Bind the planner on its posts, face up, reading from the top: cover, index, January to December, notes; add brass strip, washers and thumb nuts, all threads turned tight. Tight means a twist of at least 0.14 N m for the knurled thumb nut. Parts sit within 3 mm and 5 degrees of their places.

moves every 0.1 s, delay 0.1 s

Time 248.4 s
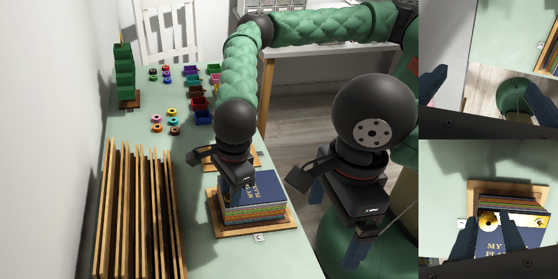C538 R514649387500600500446500584032e539597512 L547608333500600500484500599110e666578300

R501498501500451500484
R501499501500491500500
R501499501500532500500
R501498501500552500500
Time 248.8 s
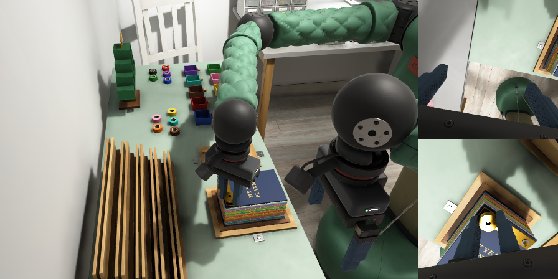C538 R514649387500600500424500565023e539597512 L547608333500600500485500599110e666578300

R501498501500555501500
R501498501500554501500
R501498501500556500504
R501499501500555500500
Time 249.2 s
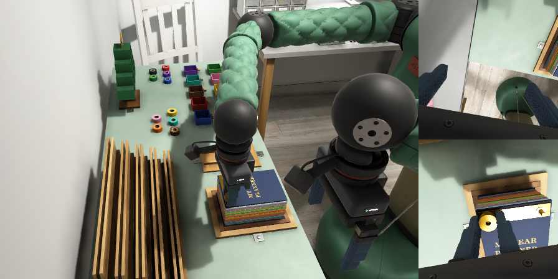C538 R514649387500600500497500600023e539596512 L547608333500600500485500599110e666578300

R501499502500554500500
R501498502500555500500
R501498502500555500500
R501498501500555500500
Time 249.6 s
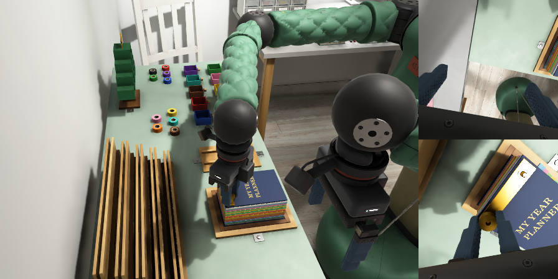C538 R514649387500600500563500578023e539596512 L547608333500600500484500599110e666578300

R501499501500555500500
R501498501500554500500
R501499502500555500500
R501498502500555500500
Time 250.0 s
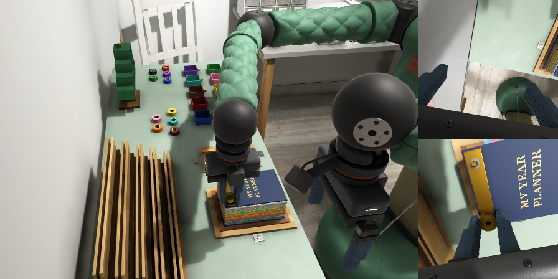C538 R514649387500600500600500508023e539596512 L547607333500600500485500599110e666578300

R501498502500556500500
R501498501500555500500
R501499501500556500500
R501499501500555500500
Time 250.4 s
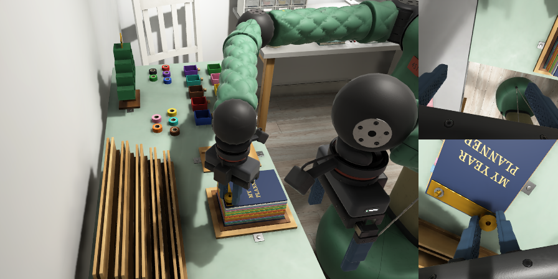C538 R514649387500600500573500432023e539595512 L547608333500600500484500599110e666578300

R501499502500554500500
R501498502500554500500
R501498501500554500500
R501498501500556500500
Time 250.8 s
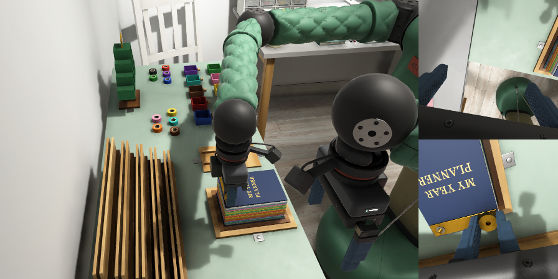C538 R514649387500600500502500400023e539594512 L547608333500600500484500599110e666578300

R501498501500556500500
R501498501500555500500
R501498501500556500500
R501498501500555500500
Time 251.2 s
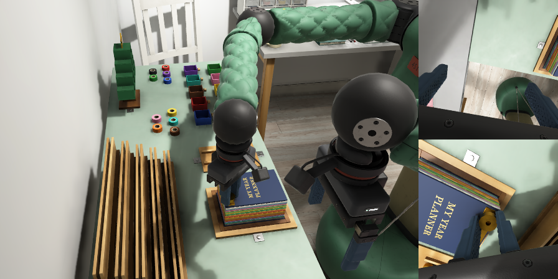C538 R514649387500600500428500431023e539594512 L547608333500600500485500599110e666578300

R501498501500551500500
R501498501500533500500
R501498502500490500490
R501498502500481500490
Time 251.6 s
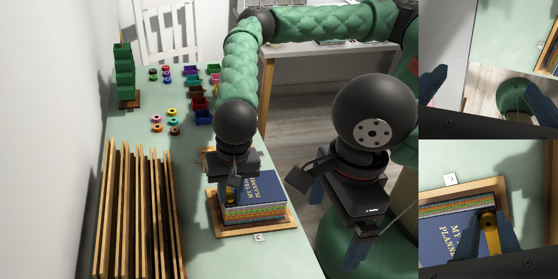C538 R514649387500600500402500479024e539593512 L547608333500600500484500599110e666578300

hold
hold
hold
R501498501500500500510
R501498501500500500508
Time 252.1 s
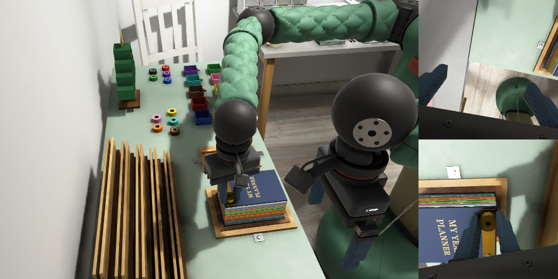C538 R514649387500600500406500465023e539593512 L547608333500600500485500599110e666578300

R501499501500495500500
R501499501500476500500
R501498501500457500500
R501498501499449500500
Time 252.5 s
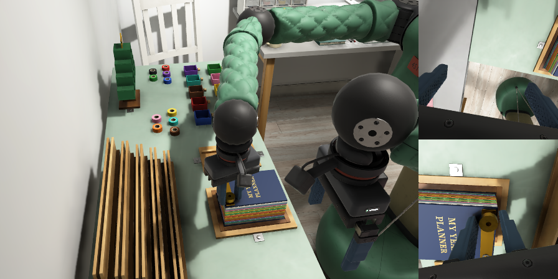C538 R514649387500600500413500451031e539593512 L547608333500600500484500599110e666578300

R501498502499448500500
R501499502500447500500
R500498501500448501500
R500498501500447501500
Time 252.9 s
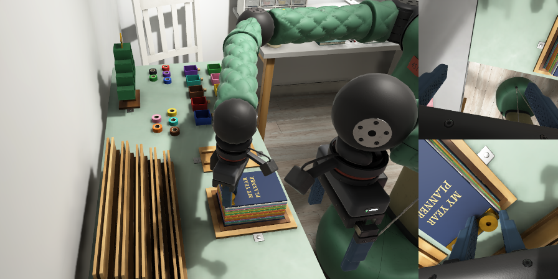C538 R514649387500600500472500404031e539594512 L547608333500600500484500599110e666578300

R501498501500452500500
R501499501500471500500
hold
hold
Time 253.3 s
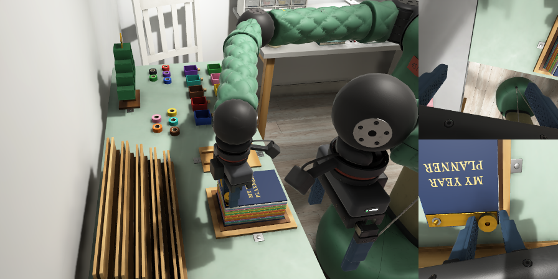C538 R514650387500600500534500406031e539595512 L547608333500600500484500599110e666578300

R501498502500500500485
hold
R501498501
hold
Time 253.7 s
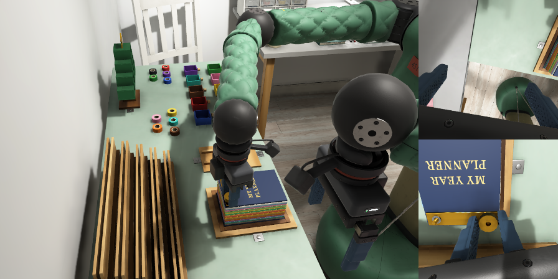C538 R514650387500600500536500407023e539595512 L547608333500600500484500599110e666578300

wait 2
R501498501500503500500
R501498501500506500500
R501498501499508500500
R501498501499508500500
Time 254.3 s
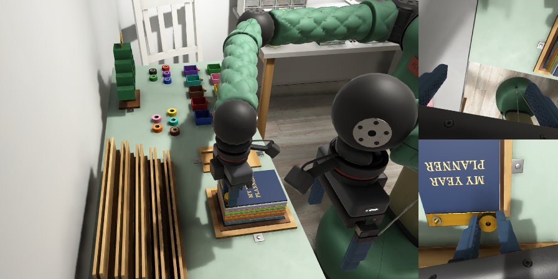C538 R514650387500600500532500405023e539595512 L547608333500600500485500599110e666578300

hold
hold
R501498501500501500510
hold
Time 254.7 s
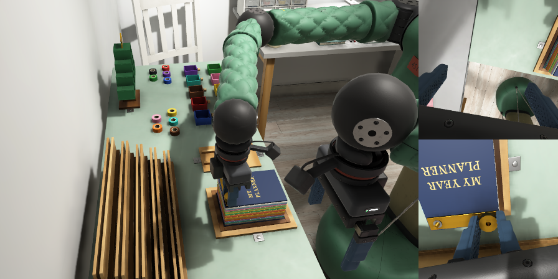C538 R514650387500600500526500404024e539595513 L547608333500600500484500599110e666578300

hold
hold
R501497501
R501492501
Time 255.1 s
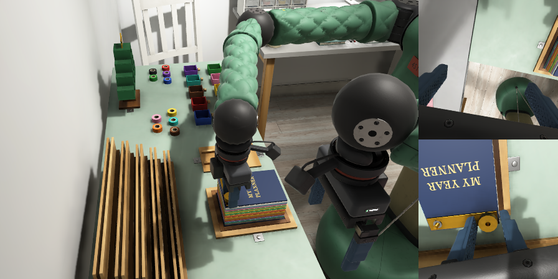C538 R514649387500600500526500403034e539595512 L547608333500600500484500599110e666578300

R501486502
R501480506500497500500
R501477512500493500500
R501483521500488500500
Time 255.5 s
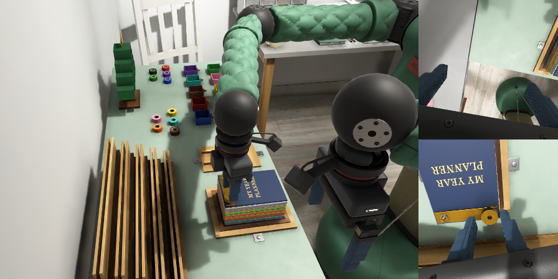C538 R514644388500600500529500404034e539592513 L547608333500600500485500599110e666578300

R502492528500484500500
R503498530500482500500
R502498530500482500500
R502498530500482500500
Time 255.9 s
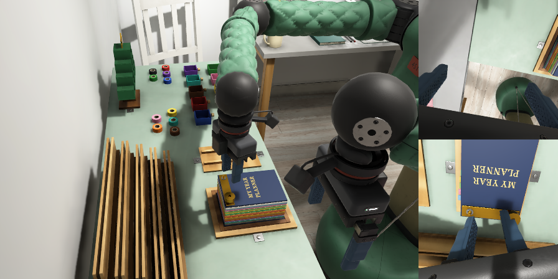C538 R515641400500600500550500414034e536590524 L547607334500600500485500599110e666578300

R503498529500482500500
R503499529500481500500
R502499530500481499500
R502499530500482499500
